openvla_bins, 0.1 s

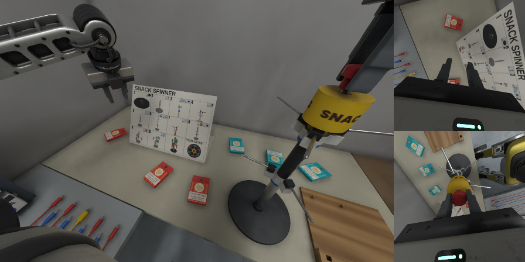R 210 -71 173, -1 77 64, -44 57 -69, 32. L -271 -118 451, -27 49 83, 77 -41 49, 36. Base. Head 20 40. Camera 504, 0 -77 -64

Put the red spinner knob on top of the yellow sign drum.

128 128 128 128 128 128 100 128 128 128 128 128 128 83 128 128 128 128 128
